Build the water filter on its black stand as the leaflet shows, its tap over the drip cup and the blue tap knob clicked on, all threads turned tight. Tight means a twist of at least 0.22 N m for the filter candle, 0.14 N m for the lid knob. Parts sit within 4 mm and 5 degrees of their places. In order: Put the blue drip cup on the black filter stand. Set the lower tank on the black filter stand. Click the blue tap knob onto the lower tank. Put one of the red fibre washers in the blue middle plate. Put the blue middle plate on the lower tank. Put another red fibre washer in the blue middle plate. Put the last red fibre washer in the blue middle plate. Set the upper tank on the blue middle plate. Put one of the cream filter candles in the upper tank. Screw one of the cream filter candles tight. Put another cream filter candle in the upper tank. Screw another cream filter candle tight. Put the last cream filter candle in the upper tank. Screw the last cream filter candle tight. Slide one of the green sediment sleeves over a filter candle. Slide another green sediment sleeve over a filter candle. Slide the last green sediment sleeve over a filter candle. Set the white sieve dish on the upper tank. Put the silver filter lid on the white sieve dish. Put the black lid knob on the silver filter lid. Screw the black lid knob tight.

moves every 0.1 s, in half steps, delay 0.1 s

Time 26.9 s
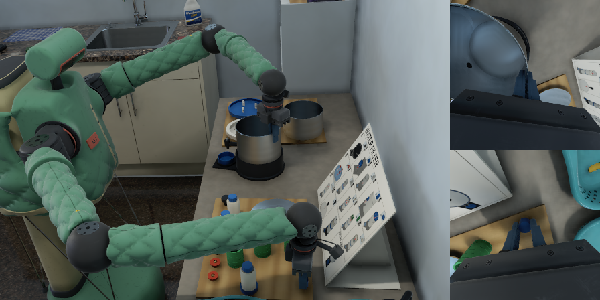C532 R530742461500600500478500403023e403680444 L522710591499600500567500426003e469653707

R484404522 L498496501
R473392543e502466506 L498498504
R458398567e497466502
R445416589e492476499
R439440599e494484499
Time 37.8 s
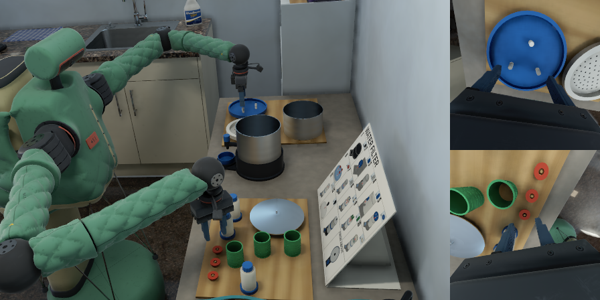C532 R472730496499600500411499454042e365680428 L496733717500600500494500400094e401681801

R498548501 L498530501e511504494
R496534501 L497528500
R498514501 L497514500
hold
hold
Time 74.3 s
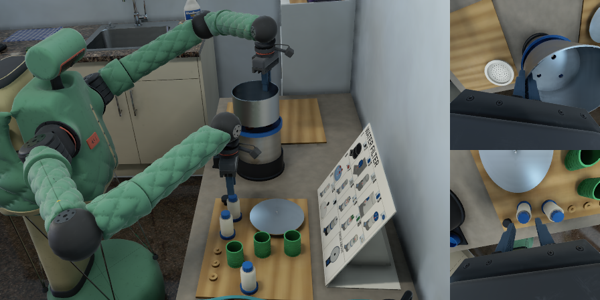C532 R484715533500600501491501400041e397670442 L519676622500600501448501415003e459645731

R498496507
hold
L498496501
R498496501
hold
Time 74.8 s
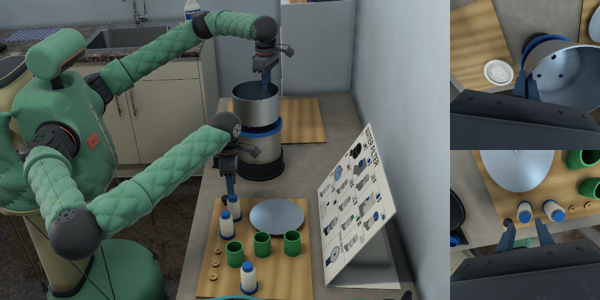C532 R484715534500600501491501400041e397670442 L519676623500600500448500415003e459645732

R500500503
R498504504 L497498502
R497508502 L497500502499500498500
R497508502
R498508501 L497498502498498501500
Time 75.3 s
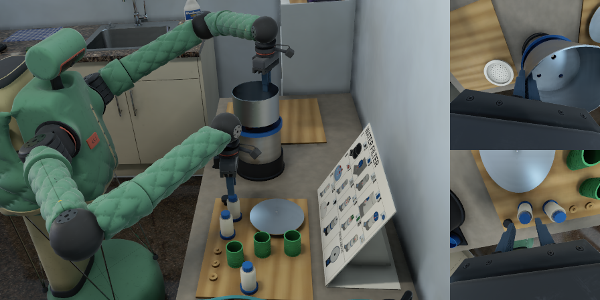C532 R484717534500600501491501400041e398670442 L519677623500600500448500415003e459645732

R500508503 L498498501498498501500
R500508503 L500500503
R497508502499500498500 L498500504
R497508502 L497502502
R498508501 L496502501
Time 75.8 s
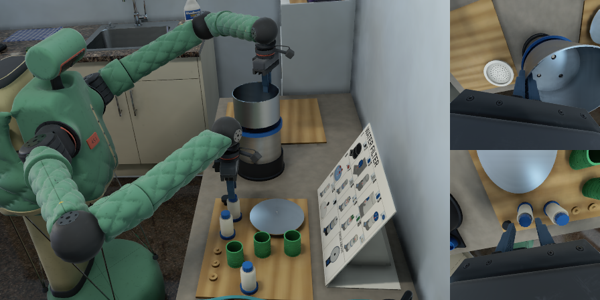C532 R484720534500600500492500400041e398672442 L519678623500600500449500414003e459646732

R498508501 L498502501
R498508501 L498502501
R500508503 L497504502
R498508504 L497504502
R497508502 L497504502
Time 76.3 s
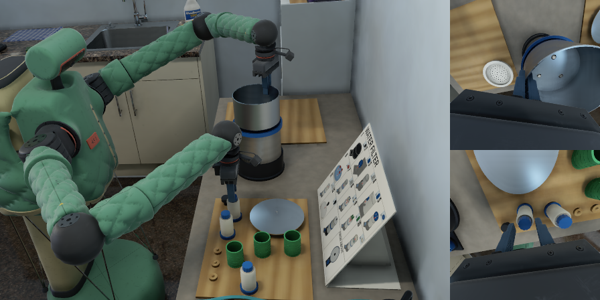C532 R485723534500600500491500400041e398673442 L519680623500600500449500414003e459647733

R498508501 L497506502
R498504501 L498506501
L498506501
L497506502
L497506502
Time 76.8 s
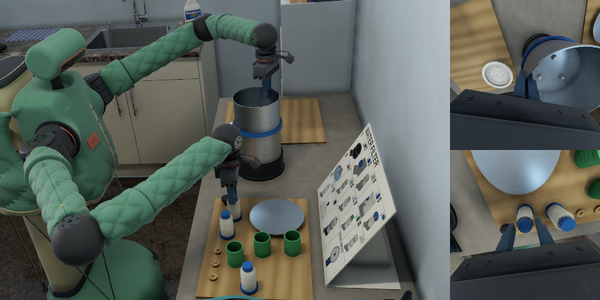C532 R485725534500600500491500400041e398674441 L519683623500600500449500414003e459648733

hold
hold
R498498501498500501474
hold
R500496503500500500500
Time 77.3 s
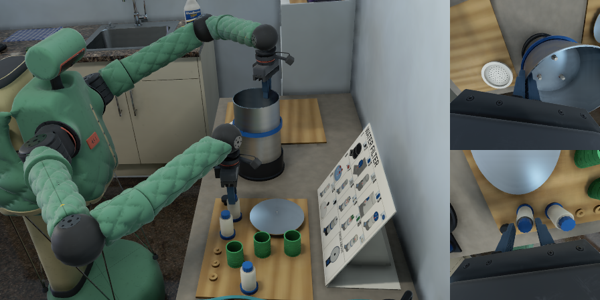C532 R484725534500600500491500400041e398674442 L519683623500600500449500414003e459649733

hold
hold
hold
L497496502498500501500
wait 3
L497498502500500500512
hold
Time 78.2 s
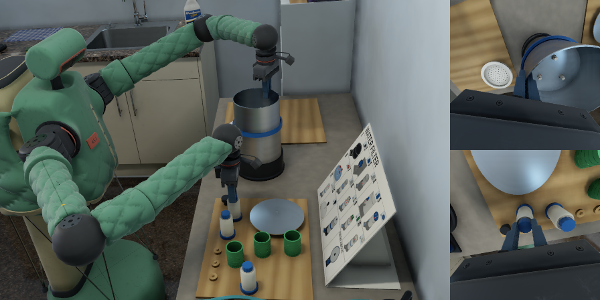C532 R485725534500600500491500400026e398674442 L519683623500600499449499414003e459649733

L498498501500500500500
hold
R497490502 L497490502
R498466504 L497468502502500499500
R501436512500498500500 L496440505
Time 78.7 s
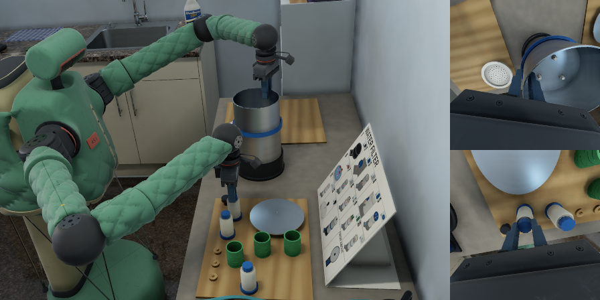C532 R485723534500600500491500400026e398673442 L519681623500600500449500414015e459648733

R506406531500486500500 L495410516
R509392551500474500500e549456538 L492402536e486466501
R514384565499472498500e556446548 L486436574499498498500e476484538
R516388568499476498500e559450551 L480492603500498500517e470516570
R516390571500476500500e559454555 L480542606e470540580
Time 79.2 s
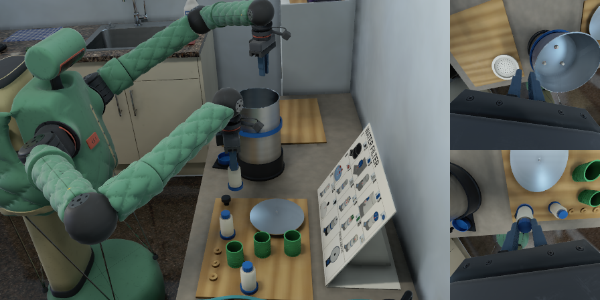C532 R488695547501600500511500401026e409660451 L516665637501600500450501414015e452642742

R516392568500474500500e556454558 L482574589e476552574
R517390565500474500500e556450563 L485594576500498500500e478560570
R514392565500474500500e552450566 L485598569e477560563
R514390568500474500500e553450570 L484600568e475562559
R515392569500474500500e551452574 L485598569e474560555
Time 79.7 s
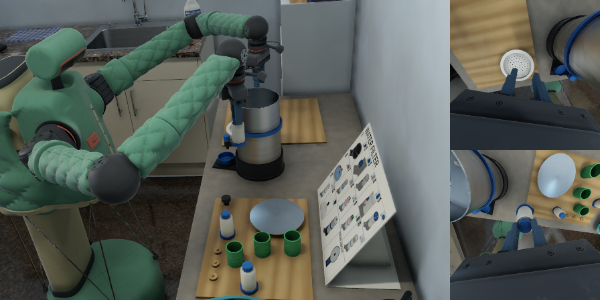C532 R492669563500600500533500405026e419649463 L513687656501600500450501413032e446653759

R517398575500472500500e550450580 L485600569e473558553
R520412585500472500500e539432588 L485600569500498500500e470558550
R525440602500472497500e543438596 L485600569e468556547
R527466612500472497500e556466603 L485598566e468554544
R530488615500472500500e564490604 L486592561e471548537
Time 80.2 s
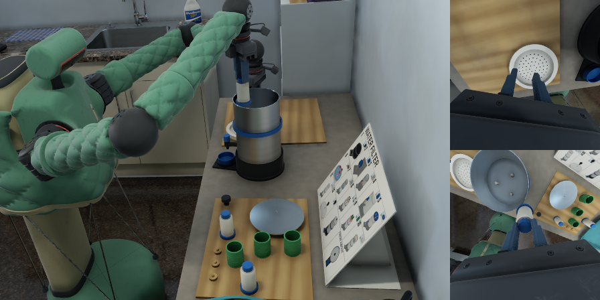C532 R499648587500600500556500417026e429631485 L509715676501600500451500413032e435668776

R530502613500472500500e563500603 L487582552e472542529
R525520599502476499500e555512589 L491556537
R519530581502480499500e546520573 L493530520
R509522546502488499500 L496508505
R501508522 L497498500
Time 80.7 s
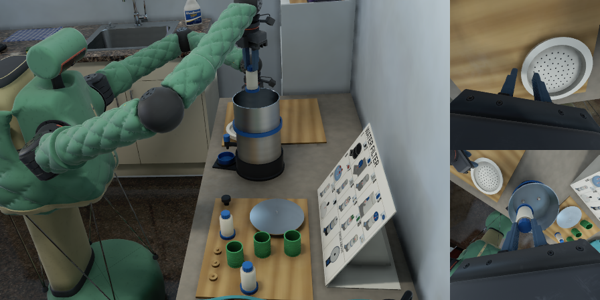C532 R506652614500600500573500432026e443630508 L507732686501600500451500413032e427677784

R498500507
hold
hold
hold
hold
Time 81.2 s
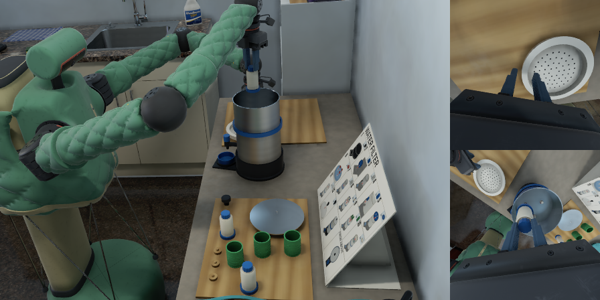C532 R506653616500600500574500432026e444631511 L507732687501600500451500413032e427677785

hold
R498496494 L498496497
R497496492 L498496494
R497496492 L498496494
L499496496
hold
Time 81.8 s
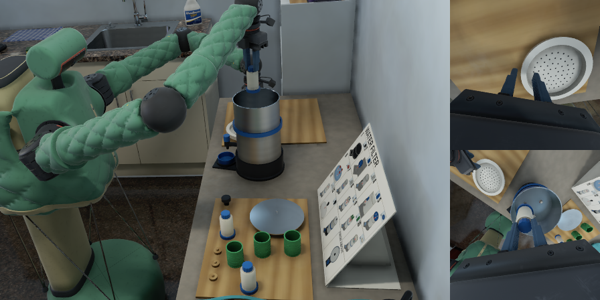C532 R507653615500600500574500432026e444631510 L507732686501600500451500413032e427677784

hold
R496518498500496500500
R496540498500494500500
R499554498500492500500
R499554498500492500500e514530499
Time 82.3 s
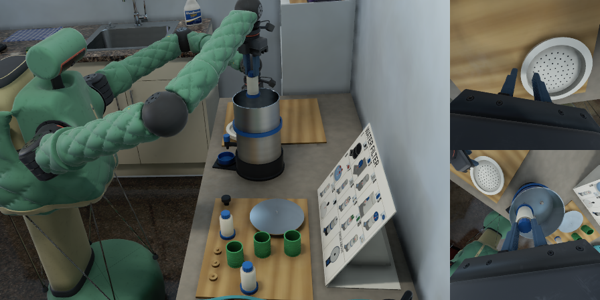C532 R507660615500600500576500435026e445635508 L507732686501600500451500413032e428677784

R496556498
R496552498
R496542498
R496534498
R497526500
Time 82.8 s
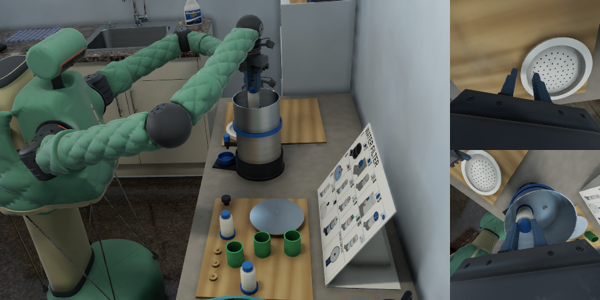C532 R506673615500600500577500437026e447640506 L507732686501600500451500413032e427677784

R497520500
R499516498
R498514497
R498508497
hold
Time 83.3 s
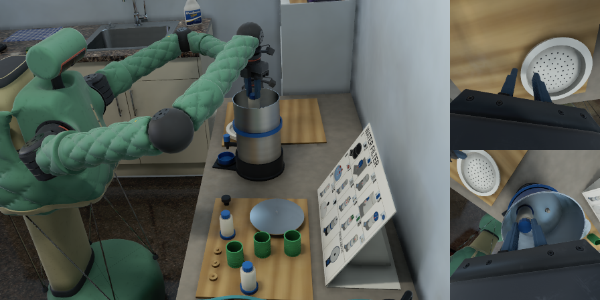C532 R506678616500600500577500437026e448644505 L507732686501600500451500413032e427677784

hold
R498504497500546500500e502492509
R498504497500594500500
R498504497500614500500e493474510
R498504497501614502500
R498504497501612502500e494474512
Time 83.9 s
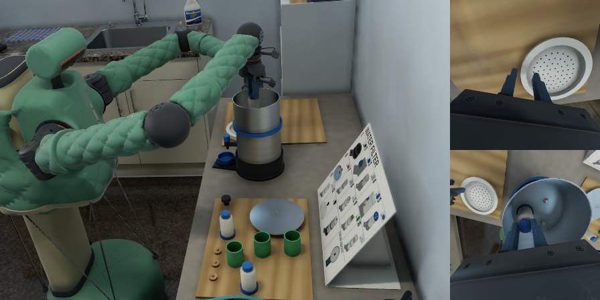C532 R506678616500600500533500405026e446638505 L507732686501600500451500413032e428677784

R498504497500614500500
R496504498500614500500e492470516
R496504498500616500500
R496504498500614500500e490470517
R496504498500616500500
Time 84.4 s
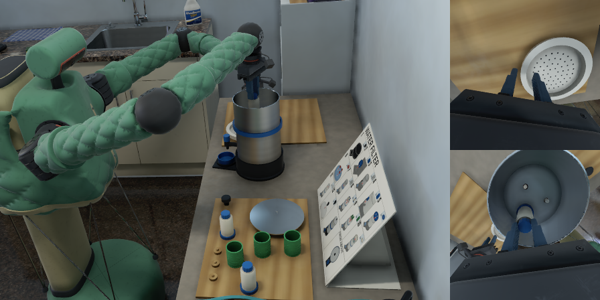C532 R506678616500600500435500424026e441629506 L507732686501600500451500413032e428677784

R496504498500614500500e490466523
R496504498500614500500
R496504498500600500500e491470524
R496504498498572501500
R496504498498550501500
